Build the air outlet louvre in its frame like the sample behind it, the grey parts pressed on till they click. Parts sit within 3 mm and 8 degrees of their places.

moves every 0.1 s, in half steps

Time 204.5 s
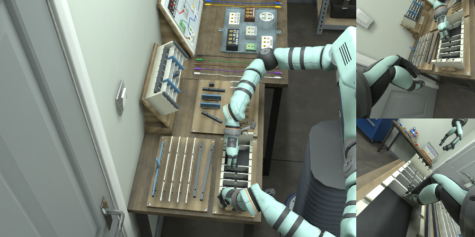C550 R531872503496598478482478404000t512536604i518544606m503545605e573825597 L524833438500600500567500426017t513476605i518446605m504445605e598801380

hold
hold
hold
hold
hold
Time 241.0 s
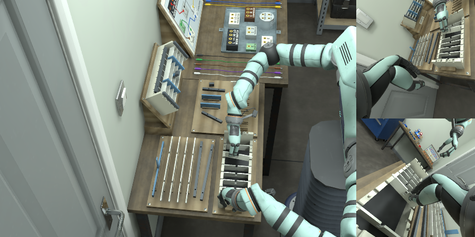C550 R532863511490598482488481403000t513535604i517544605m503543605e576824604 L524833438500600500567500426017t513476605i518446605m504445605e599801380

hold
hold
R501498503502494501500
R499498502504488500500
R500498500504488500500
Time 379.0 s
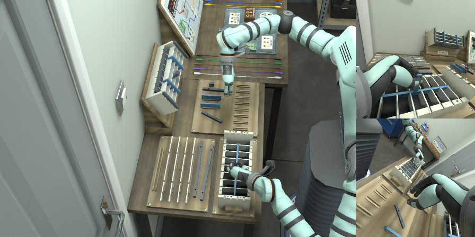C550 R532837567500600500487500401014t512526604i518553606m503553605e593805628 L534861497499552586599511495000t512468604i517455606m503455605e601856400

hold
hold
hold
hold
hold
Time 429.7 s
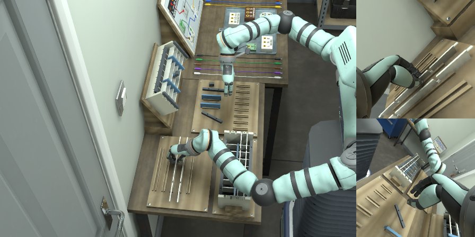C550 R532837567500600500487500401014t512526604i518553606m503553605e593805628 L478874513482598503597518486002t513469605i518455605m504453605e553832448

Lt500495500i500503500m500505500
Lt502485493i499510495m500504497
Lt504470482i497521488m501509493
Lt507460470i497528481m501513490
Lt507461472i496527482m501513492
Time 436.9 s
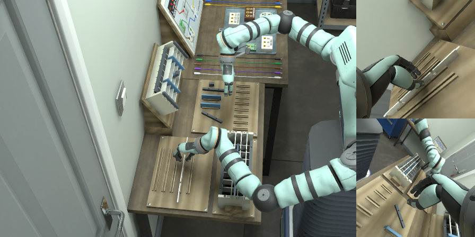C550 R532837567500600500487500401014t512526604i518553606m503553605e593805628 L485870512482598502597518487014t512474605i518447605m503448605e554832442

L503516499
L503516499502502501500t500493500i500506500m500505500
L503512499t500494500i500507500m500506500
L502506496500500500500t500495500m500506500
Lt500498499i500503499m500502500
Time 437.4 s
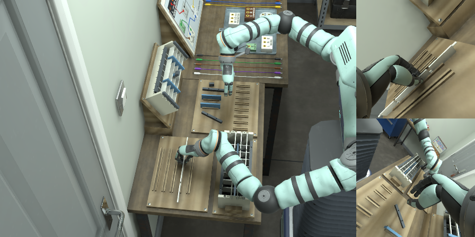C550 R532837567500600500487500401014t512526604i518553606m503553605e593805628 L486874512482598503597518486000t513467605i518454607m503454606e555834443

Lt502482492i499512494m501505496
Lt505466480i498521488m501510493
Lt507457469i497528481m501513491
L503496499t507460470
Lt507460471m500515491
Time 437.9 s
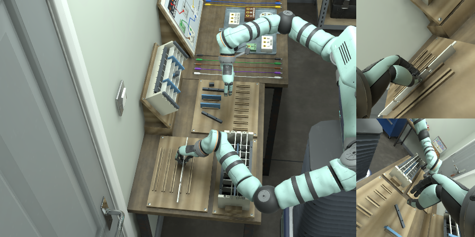C550 R531837567500600500487500401014t512526604i518553606m503553605e593805628 L486875512482598502597518486000t512464604i518456606m503455605e555834443

L503492499i497529481
L503474499t507461472m501515491
L501452498
L501426498e486464497
L505408498e484456496
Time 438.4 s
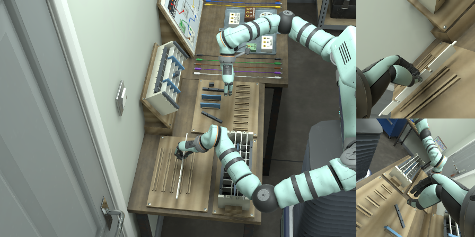C550 R532837567500600500487500401014t512526604i518553606m503553605e593805628 L485865512482598503597518486000t513464604i518455606m504455605e553829442

L527408496e490464488
L550420494e495474479
L572448492503500499500
L590478491
L600492489
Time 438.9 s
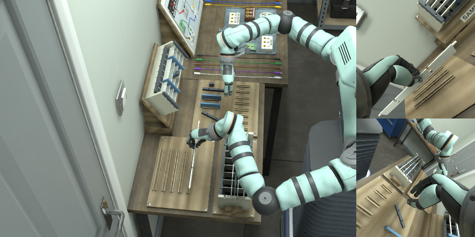C550 R532837567500600500487500401014t512526604i518553606m503553605e593805628 L500848510482598504597519486000t513464604i518455606m504455605e553825435

L602498490
L600504489501500498500
L596508489
L573518493
L545526496501500498500
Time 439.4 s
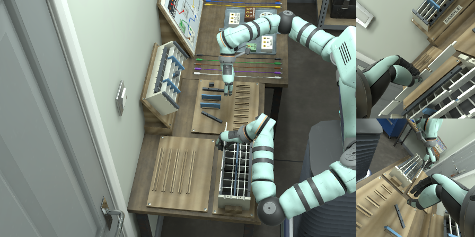C550 R532837567500600500487500401014t512526604i518553606m503553605e593805628 L525850508482598505597519486000t513464604i518455606m504455605e556830429

L522518498
hold
hold
hold
L504510500498498499500e501500503
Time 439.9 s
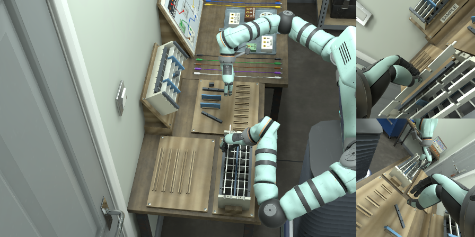C550 R532837567500600500487500401014t512526604i518553606m503553605e593805628 L528853507482598505597518487000t513464604i518455606m504455605e557832429

L506522501497498501500e503508504
L504518500499498502500e504510502
L504510497
L502504496
L503504495
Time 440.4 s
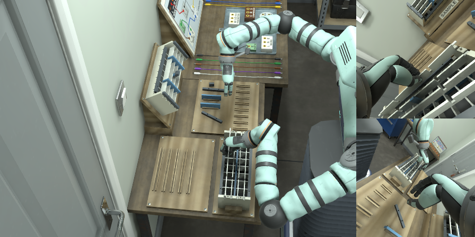C550 R532837567500600500487500401014t512526604i518553606m503553605e593805628 L528858507482598504597519488000t513464604i518455606m504455605e558833429

L502506496497500501500
L503508499
L503510499497500501500
L503512499
L503510499
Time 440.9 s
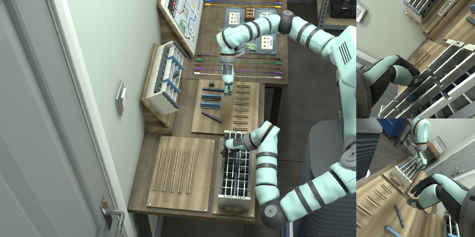C550 R532837567500600500487500401014t512526604i518553606m503553605e593805628 L528861507481598502597519487000t513464604i518455606m504455605e558835429

L503508499
hold
hold
L503490499
L503482499
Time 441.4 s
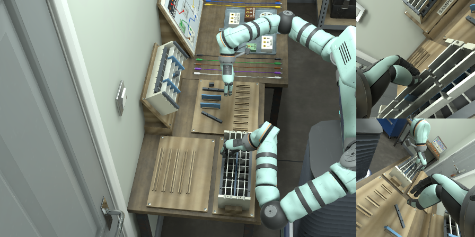C550 R531837567500600500487500401014t512526604i518553606m503553605e593805628 L528862507481598502597519487000t513464604i518455606m504455605e559835429

L503476499
L503474499
L501476498
L501476498
L503476499
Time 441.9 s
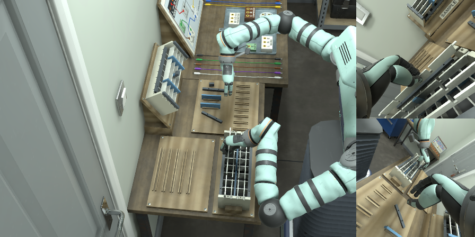C550 R532837567500600500487500401014t512526604i518553606m503553605e593805628 L528855507481598502597519487000t513464604i518455606m504455605e557833430

L503478499
L503486499t508462473i497530480
hold
hold
L501498498502500501500
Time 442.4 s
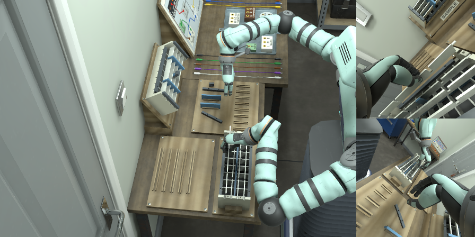C550 R532837567500600500487500401014t512526604i518553606m503553605e593805628 L528853507481598502597519487000t513464604i518455606m504455605e557832430

L500502500504500500500
L502508501
L503512499
L503510499
L503506499
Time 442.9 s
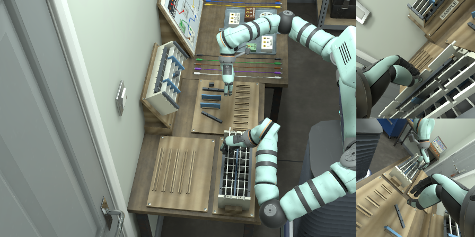C550 R532837567500600500487500401014t512526604i518553606m503553605e593805628 L528857507481598504597519488000t513464604i518455606m504455605e558834429

L502504496
L501504494
L502506496499500502500
L503508499497500501500
L503512499
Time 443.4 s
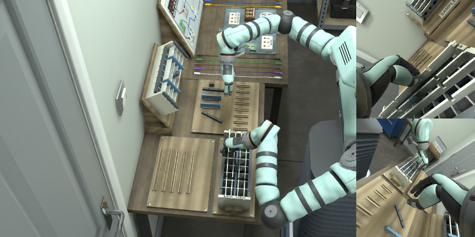C550 R532837567500600500487500401014t512526604i518553606m503553605e593805628 L528859507481598503597519487000t513464604i518455606m504455605e558835429

L503512499497500501500
L503510499
L503508499
hold
hold
hold
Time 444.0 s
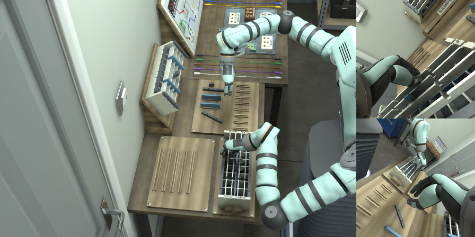C550 R532837567500600500487500401014t512526604i518553606m503553605e593805628 L528862507481598502597519487000t513464604i518456606m504455605e559836429

R489508512t500498501i500502500m500502500 L501496498t503478490i498516492m500508496
R475522527497502501500 Lt501500500i500501500m500501500
R460534542495502502500 L498498499t500501500i500499500m500499500
R450544553493500501500 Lt500501500i499498500m500498500
R447554554495500502500 Lt500501499i499498499m500498499
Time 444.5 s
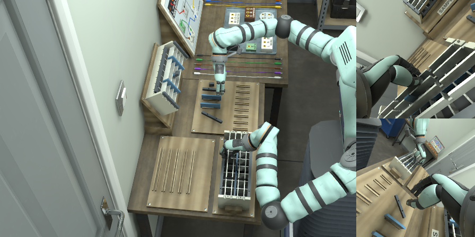C550 R523845576500600496486496401018t512524605i518554606m503555605e591810626 L527862507481598502597519487001t513467605i518454606m504453605e559836429

R454564546495500502500 Lt500501500i499497500m500497500
R469576534 L501496498t500507499i500493499m500494500
R484582519 L501494498t500508500i500494500m500495501
R494570508 L503488499i500496500
R499548502 L504478497t499504500
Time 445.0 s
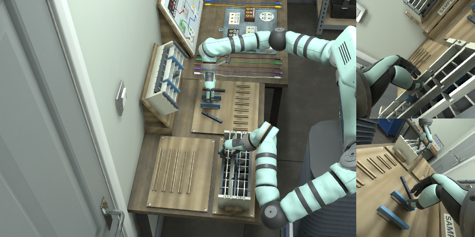C550 R515866584500600493486493401018t512524605i518554606m503555605e588821620 L527861507481598502597519487014t513474604i518447605m504448605e559836429

R504522497 L502464492500502500500t499501500m499500500e492476494
R504504497 L501452480499506497500t500499500
L502448454498514495500
L497450427498520495500
L495458410498524495500
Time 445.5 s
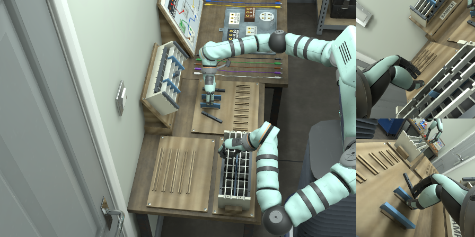C550 R515869585499600493486493401018t512524605i518554606m503555605e588823620 L527850498484599502596516477014t513474604i518447606m503447606e560826418

L497468402497528492500
L497472402496528491500
L496472403497528494500
L495472405497528494500
L497472406495528493500
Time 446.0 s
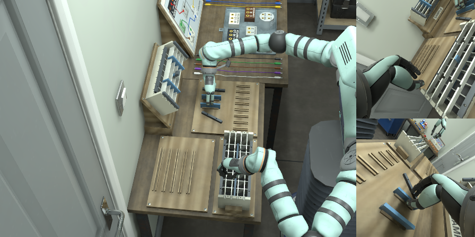C550 R515869584499600493486493401018t512524605i518554606m503555605e588823620 L525842471491600503587509452014t513474604i518447606m503447606e579813391

L498472404496528491500e570452451
L496472403497528492500
L495472405497528494500
L497474411497528494500
L499480428497522494500
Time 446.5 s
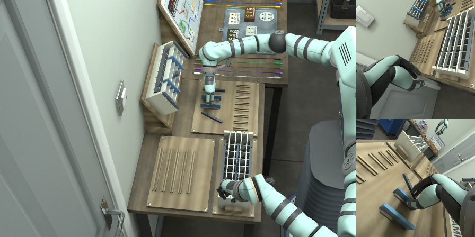C550 R515869584499600493486493401018t512524605i518554606m503555605e588823620 L524835444498600502572502431014t513474604i518447606m503447606e597799381

L501486451497516496500
L501492476
hold
L504496500
hold
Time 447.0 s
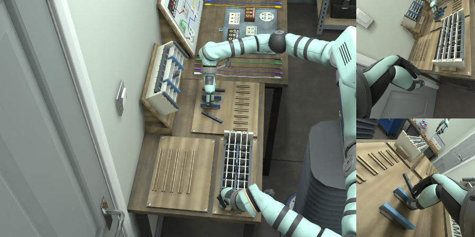C550 R515869584499600493486493401018t512524605i518554606m503555605e588823620 L523833437500600501567500426014t513474604i518447606m503447606e599797380

hold
R503506499499500502500
R503514499
R502514501
R502512501
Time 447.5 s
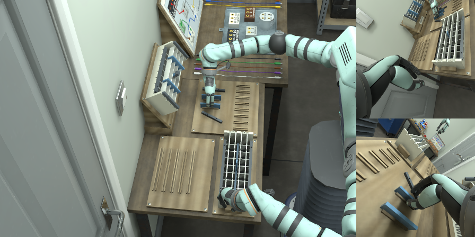C550 R515872584498600493486493401018t512524605i518554606m503555605e588825619 L523833438500600500567500426014t513474604i518447606m503447606e599797380

R504506500
R504500500
hold
hold
Rt501508500i500492500m500492500
hold
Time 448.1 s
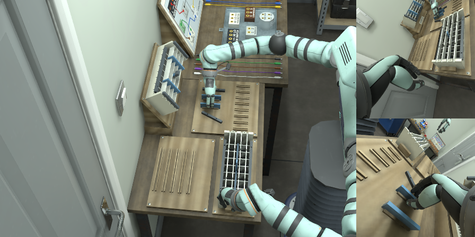C550 R515873584498600493486493401016t512525605i518554606m503554606e588825619 L523833438500600500567500426014t513474604i518447606m503447606e599797380

hold
hold
Rt500502499
Rt500503498i499499499m500499499
Rt500504497i499498498m500498499
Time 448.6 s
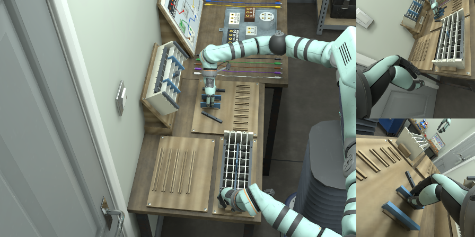C550 R515873584498600493486493401004t513531605i518547606m503547606e588825619 L523833438500600500567500426014t513474604i518447606m503447606e599797380

Rt500505497
Rt500506498i500497499m500497499
hold
Rt499506500
Ri500496500m500497499
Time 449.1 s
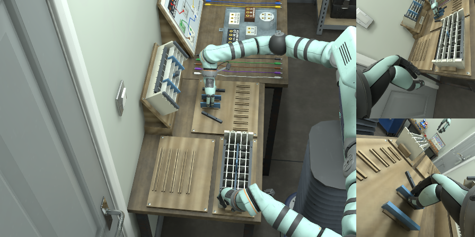C550 R515873584498600493486493401003t513532604i518547605m503547605e588825619 L523833438500600500567500426014t513474604i518447606m503447606e599797380

R502494501
R502474501e495482502
R502448501
R503420499
R505404494498500499500
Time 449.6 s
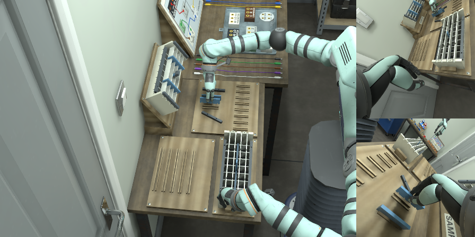C550 R515863584498600493486493401002t512532605i518547606m503547605e588819621 L523833438500600500567500426014t513474604i518447606m503447606e599797380

R508410471
R513428444
R519456420
R520482405
R520494400
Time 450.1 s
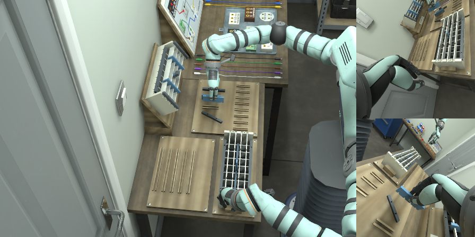C550 R518847567499600493486493401002t512532605i518547606m503547605e586813621 L523833437500600500567500426014t513474604i518447606m503447606e599797380

R521496398e477500475
R523496399
R523496399
R520498400
R520498400
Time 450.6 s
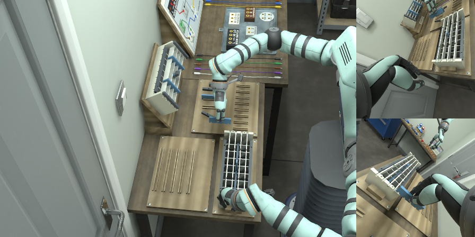C550 R523847538499600493486493401002t512532605i518547606m503547605e579814612 L523833437500600500567500426014t513474604i518447606m503447606e599797380

R522498401
R522496401
R523494399
R522496401
R519496402
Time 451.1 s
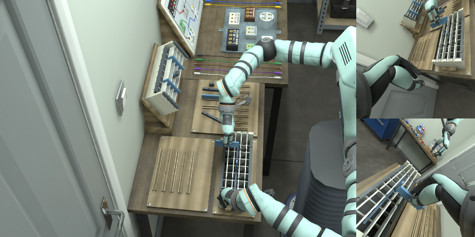C550 R528847510499600493486493401002t512532605i518547606m503547605e570813596 L523833437500600500567500426014t513474604i518447606m503447606e599797380

R519496402
R522500401
R521506407
R515518431
R509526460
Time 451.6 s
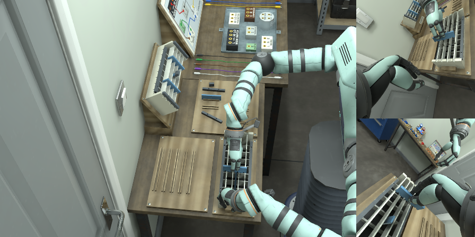C550 R533850484499600493486493401002t512532605i518547606m503547605e565813577 L523833437500600500567500426014t513474604i518447606m503447606e599797380

R506516485
R504504497
hold
hold
hold
hold
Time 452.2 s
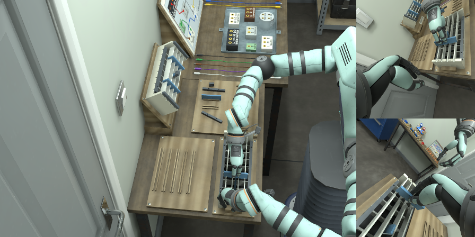C550 R533852482499600492486492401002t512532605i518547606m503547605e565815575 L523833437500600501567500426014t513474604i518447606m503447606e599797380

R503496504
R503496506
hold
hold
hold
R503498499505500498500
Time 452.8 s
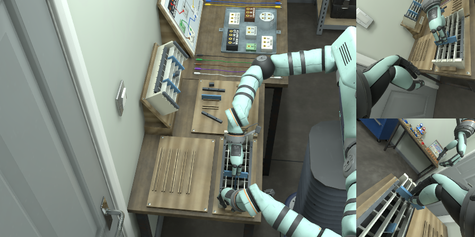C550 R533852482499600492486492401002t512532605i518547606m503547605e565815575 L523833437500600501567500426014t513474604i518447606m503447606e599797380

R501500498509500496500
R500500496509500496500
R502500496506500497500
R503502499504500497500
R504502502
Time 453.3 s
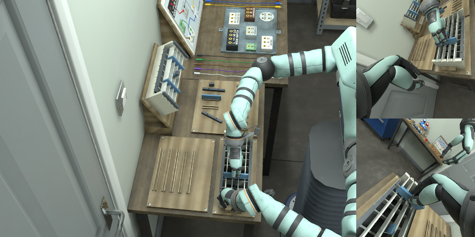C550 R533853481503600499486500401002t512532605i518547606m503547605e564813571 L523833437500600501567500426014t513474604i518447606m503447606e599797380

hold
hold
hold
R501498503500502500500
R501500503
R502502501
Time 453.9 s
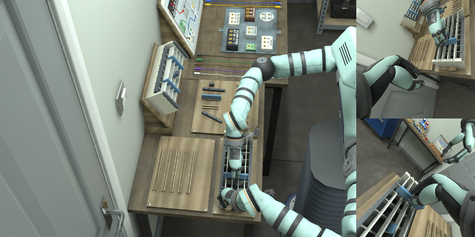C550 R533854481503600499485500401002t512532605i518547606m503547605e564813571 L523833437500600501567500426014t513474604i518447606m503447606e599797380

R504502502
R504502502
R502502501
R502502501
R503500504
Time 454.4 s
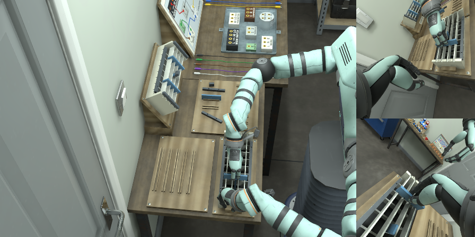C550 R533855481503600499485500401002t512532605i518547606m503547605e565814571 L523833437500600501567500426014t513474604i518447606m503447606e599797380

R503500504
R504500502
R502500501
R502500501
hold
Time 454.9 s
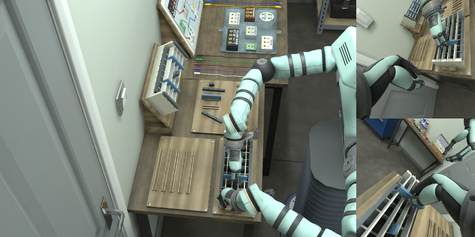C550 R533856481503600499485500401002t512532605i518547606m503547605e565815571 L523833437500600501567500426014t513474604i518447606m503447606e599797380

hold
hold
R504498502
R504502502
R504504502
R504502502
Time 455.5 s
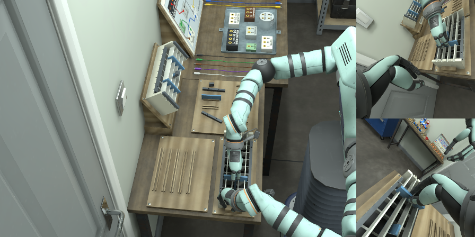C550 R533858481503600499485500401002t512532605i518547606m503547605e565815571 L523833437500600501567500426014t513474604i518447606m503447606e599797380

R504502502
hold
R502500501
hold
hold
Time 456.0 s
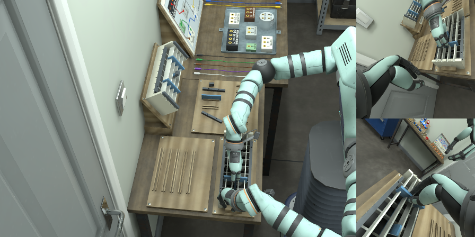C550 R533858481503600499485500401002t512532605i518547606m503547605e565816571 L523833437500600501567500426014t513474604i518447606m503447606e599797380

R504496502
hold
hold
hold
Rt499500500i500500499m501500500
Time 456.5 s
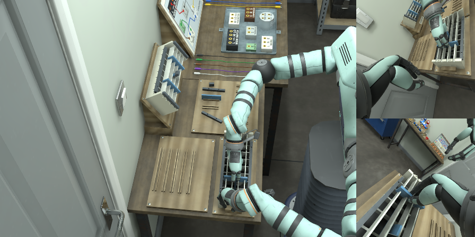C550 R533858481503600499485500401002t512532605i518547606m503547605e565816571 L523833437500600501567500426014t513474604i518447606m503447606e599797380

Rt499500500i500500499m501500500
Rt500499500i500501500m500501500
Rm499501500
Rt500498500i500502501m499502500
Rt500498500i500503500m500503500
